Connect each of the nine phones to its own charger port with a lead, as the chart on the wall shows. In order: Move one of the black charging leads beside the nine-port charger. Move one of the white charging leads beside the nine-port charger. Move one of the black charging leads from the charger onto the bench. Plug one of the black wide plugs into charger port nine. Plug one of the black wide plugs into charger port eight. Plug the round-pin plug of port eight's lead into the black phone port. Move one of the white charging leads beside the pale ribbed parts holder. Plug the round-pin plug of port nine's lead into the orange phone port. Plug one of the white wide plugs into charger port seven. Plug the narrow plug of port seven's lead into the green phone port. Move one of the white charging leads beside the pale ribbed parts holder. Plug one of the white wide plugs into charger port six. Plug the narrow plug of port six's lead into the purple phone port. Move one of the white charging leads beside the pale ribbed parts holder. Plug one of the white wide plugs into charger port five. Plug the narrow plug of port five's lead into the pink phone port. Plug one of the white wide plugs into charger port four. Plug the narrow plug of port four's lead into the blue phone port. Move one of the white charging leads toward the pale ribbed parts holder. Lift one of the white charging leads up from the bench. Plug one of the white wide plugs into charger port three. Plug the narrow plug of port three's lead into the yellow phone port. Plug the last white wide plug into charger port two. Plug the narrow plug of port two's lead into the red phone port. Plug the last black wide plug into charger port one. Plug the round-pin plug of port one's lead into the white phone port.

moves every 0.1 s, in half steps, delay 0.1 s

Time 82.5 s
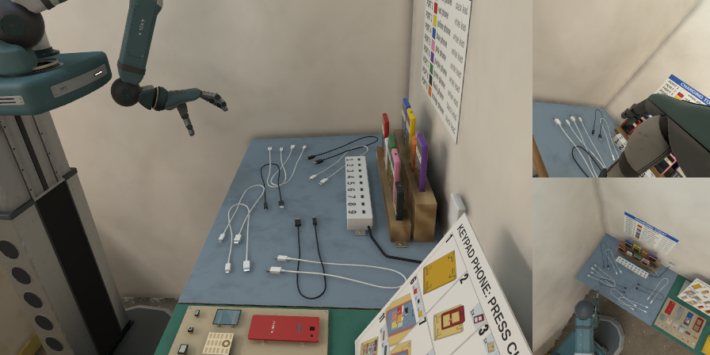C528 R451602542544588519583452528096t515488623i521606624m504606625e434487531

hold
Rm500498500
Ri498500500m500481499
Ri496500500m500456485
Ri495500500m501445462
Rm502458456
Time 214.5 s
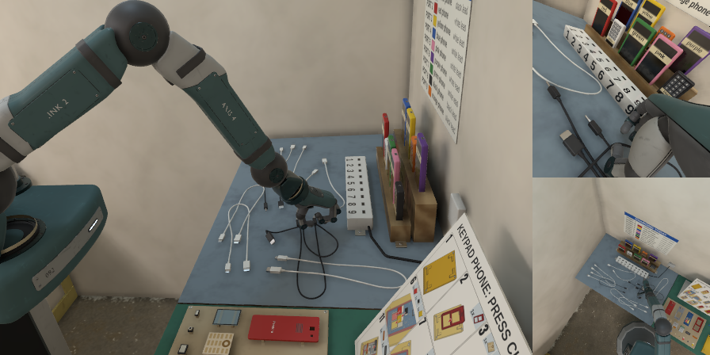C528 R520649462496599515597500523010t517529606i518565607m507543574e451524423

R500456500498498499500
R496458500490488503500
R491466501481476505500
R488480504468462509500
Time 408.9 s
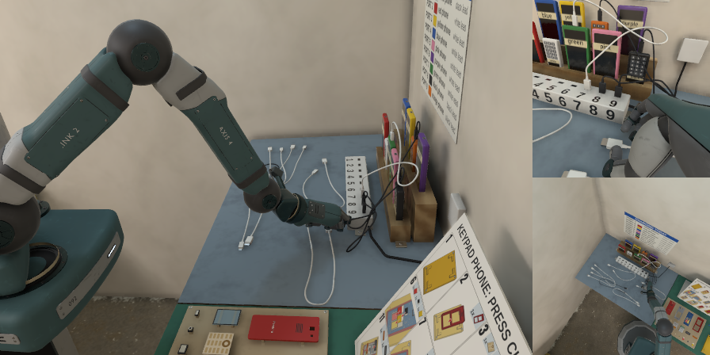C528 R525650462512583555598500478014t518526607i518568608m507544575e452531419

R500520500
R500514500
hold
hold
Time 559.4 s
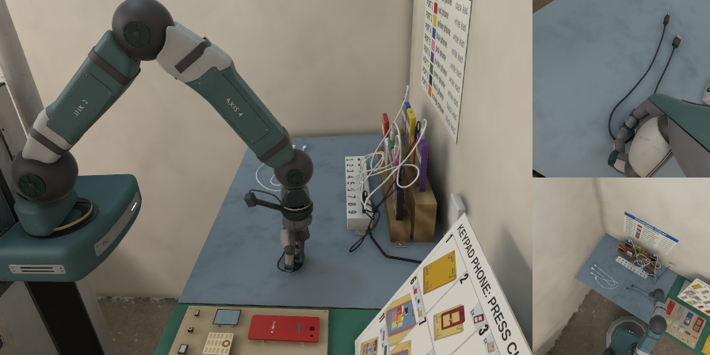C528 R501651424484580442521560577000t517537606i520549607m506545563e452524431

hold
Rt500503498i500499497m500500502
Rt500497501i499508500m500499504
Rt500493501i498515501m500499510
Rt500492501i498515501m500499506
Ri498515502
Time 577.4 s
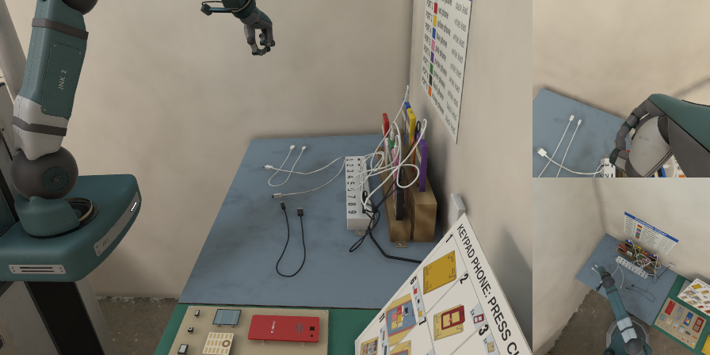C528 R497564542507600495562500578000t517539606i519553607m507544566e416505457

R494616510503502503500m500500506
R491630511503502503500t500494500i499506500m500500506
R491632511503502503500m500500505
R491634511503504503500
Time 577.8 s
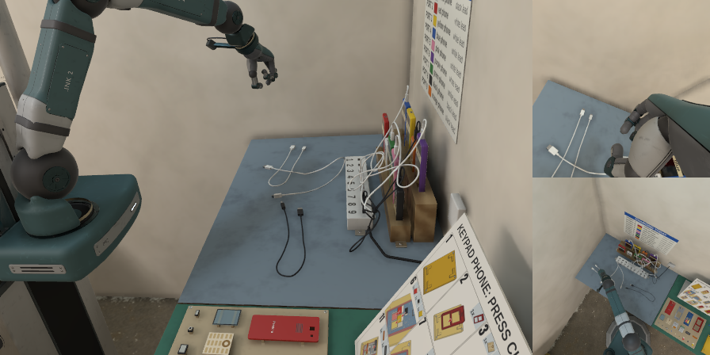C528 R495588545505600496563500577011t517529607i517565608m507544573e419508461

R491634511503504503500t500501500i500499500
R491634511503502503500t500501500
R491634511504502502500
R491632511504502502500
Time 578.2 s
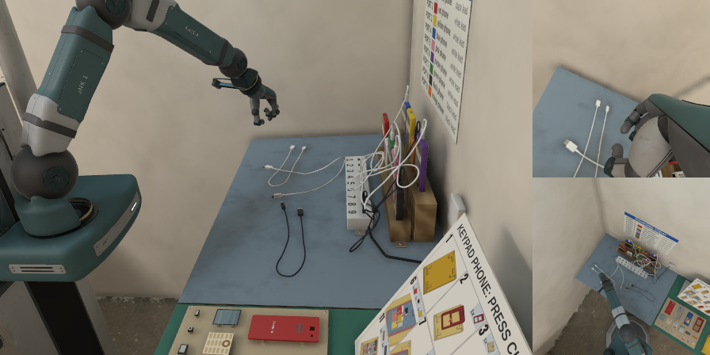C528 R493616547502600498565501576010t517529606i517565608m507544575e425514469

R491628511504504502500
R492610510503502503500
R492586508502502501500
R496548505
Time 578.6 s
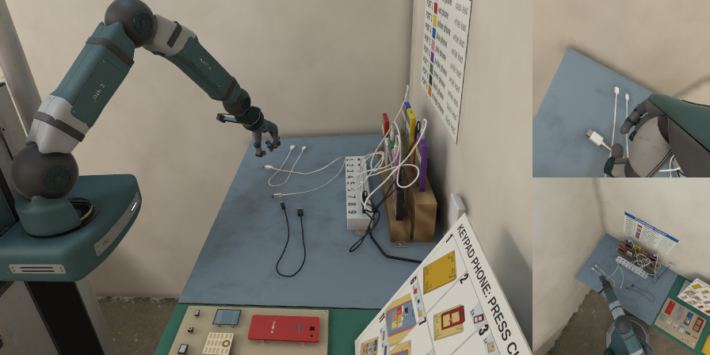C528 R492641550500600499566500575010t517529606i517565608m507544575e432525478

hold
R500500500
R500498500500500500500
R500500500t500497500i500503500
R501512507
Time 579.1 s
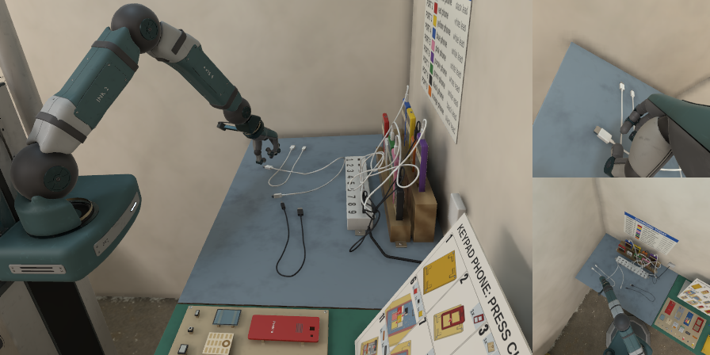C528 R491645550500600500567500575010t517529606i517565608m507544575e434529481

R504526517
R505530519500498500500
R504526512
R500520504
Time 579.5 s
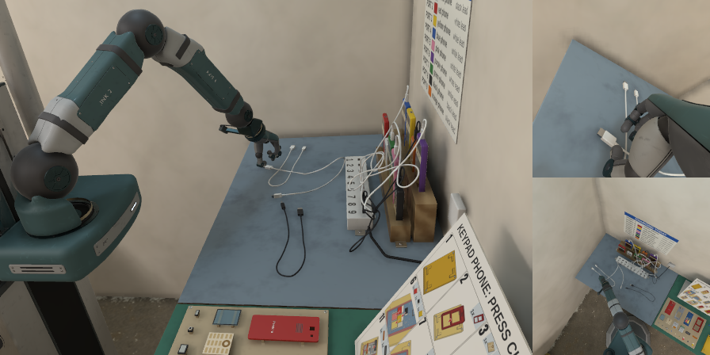C528 R492649553500600500566500575014t517527606i517568608m507544575e436533483

R499520502
R499520502
R500518500
R500510500
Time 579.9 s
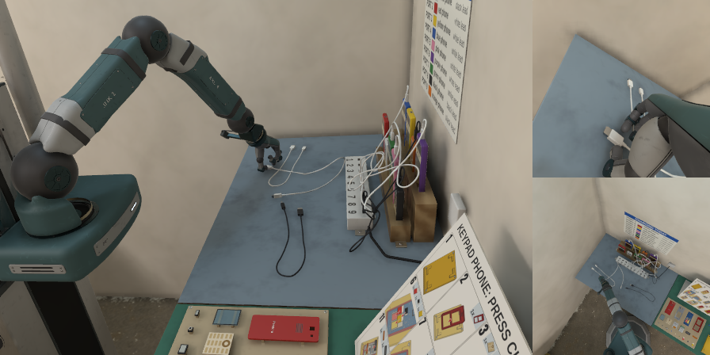C528 R492653554500600500566500575014t517527606i517568608m507544575e437536485

hold
hold
Rt500501500i500499500
Rt500503499i500497499m500500498
Rt500505498i500495498m500500497
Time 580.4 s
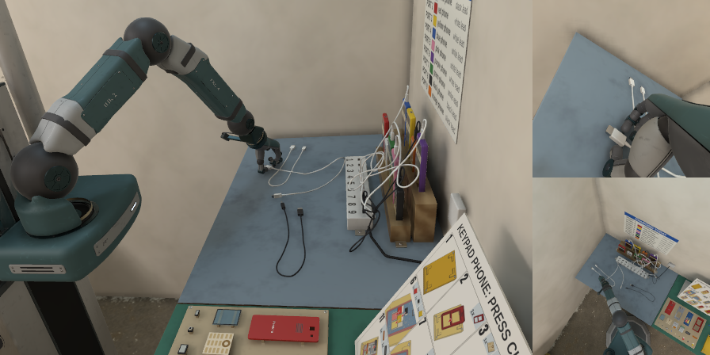C528 R492654554500600500566500575014t517527606i518567607m507544575e437536485

Rt501506498i501495498m500500497
Rm500500497
Rt500503500i500497500m500500497
Rt499496502i499502502m500500503
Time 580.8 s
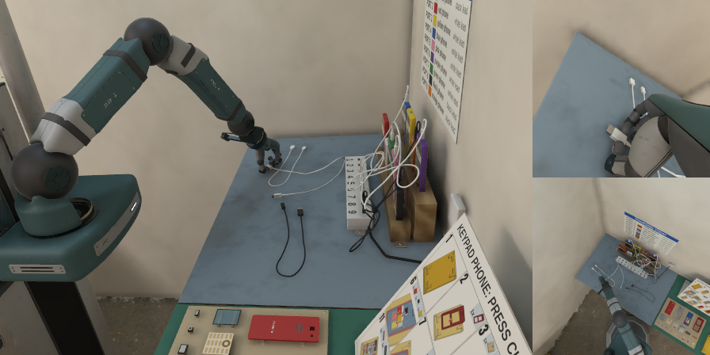C528 R492655554500600500566500575005t518533604i518562605m507544571e437537485

Rt500498501i500500501m500500503
Rt500502500i500497500m500500499
Rt500500501i500501501m499500502
R501500498504504502500
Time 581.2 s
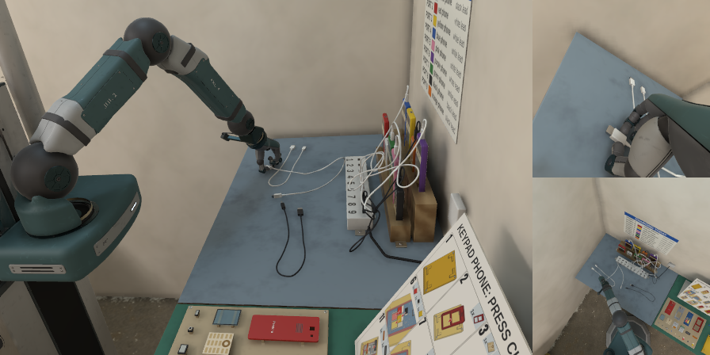C528 R492655554500600500566500575005t518532606i518561607m507544571e437537485

R501500498508514506500t500498501m500500502
R501500498515522511500m500500501
R499500497519528512500t500498500
R499502497521528511500
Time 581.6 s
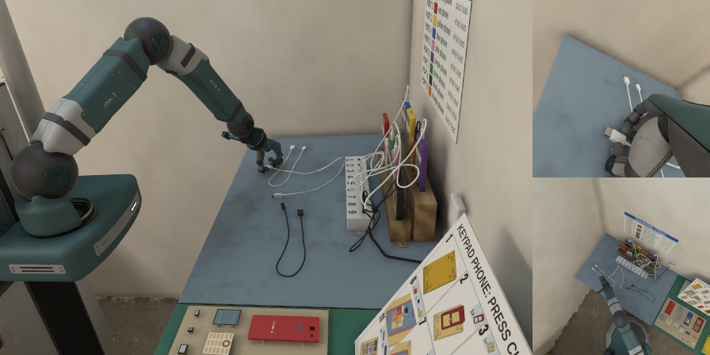C528 R492654554496600508574498567007t518531606i518563608m506544574e437536485

R499502497521528511500
R499502497521528513500
R500500500521528513500t500499501
R500500500521526513500
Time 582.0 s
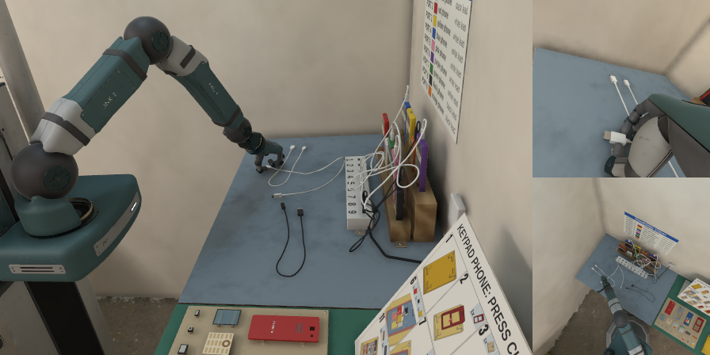C528 R492654554490597524586496550008t517530606i518563608m506543574e438536484

R501500498521526513500
R501502498521526513500
R499502497521524513500t500500501
R498500499516518509500
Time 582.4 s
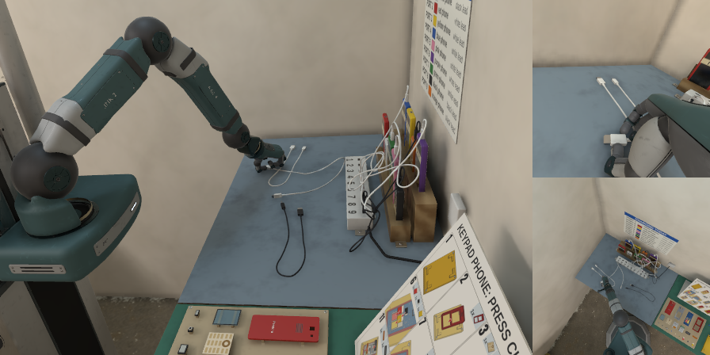C528 R492654555488591540594499533009t517530606i518563608m506543574e438536484

R500500500
R500500500502502501500
hold
hold
Rt500505499i500495500
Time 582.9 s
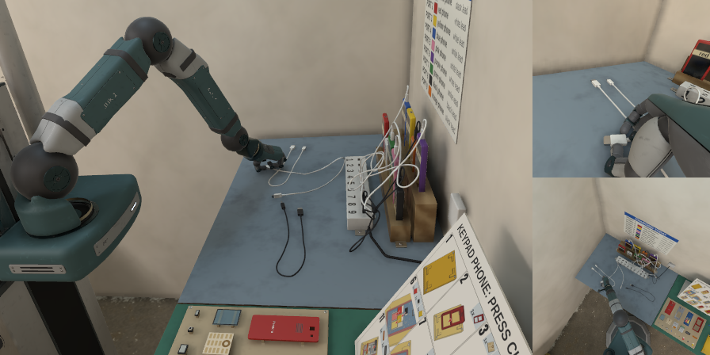C528 R491654555487588545596500527009t517530607i518563608m506543574e438536484

hold
Ri500495500
Rt500500499i500499499
Rt501503498i501496498m500500498
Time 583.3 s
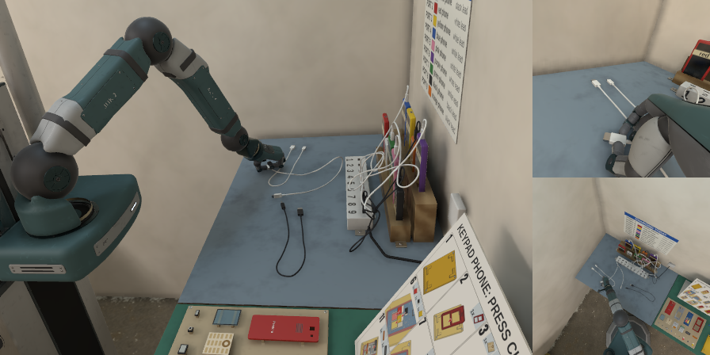C528 R491654555488588545596500527004t517533607i518560608m506543574e438536484

Rt501506496i501493496m500500497
R500496500t501507496m500500497
R501490498t500508496i501492496m500500497
R501482498t500508497m500500497
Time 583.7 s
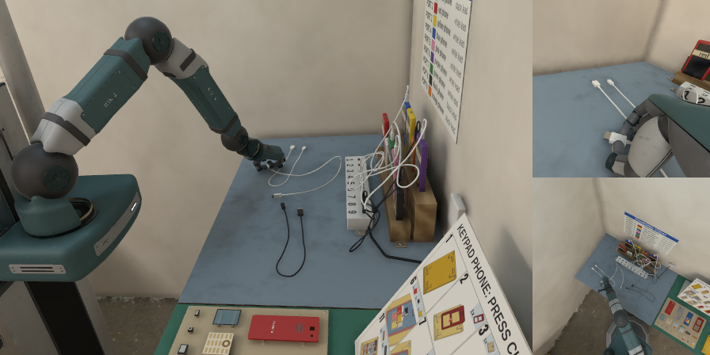C528 R491654555488588545596500527003t518533606i518560607m506543571e438536484

R500474500m500500497
R500468500m500500497
R500460500
R500462500i502492496m500500497
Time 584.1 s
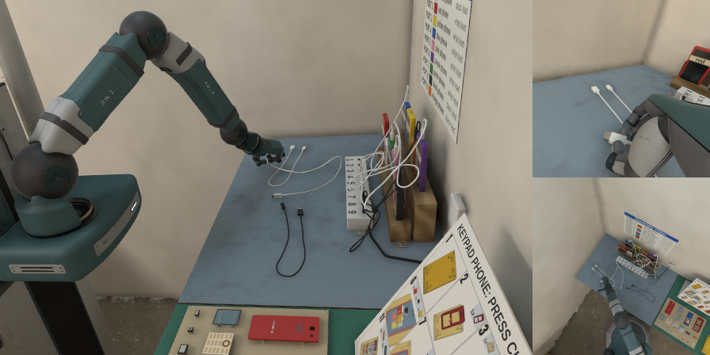C528 R491648555488588545596500527003t518533606i518559608m506543567e437533482

R500478500
Rm500500497
R500500500
hold
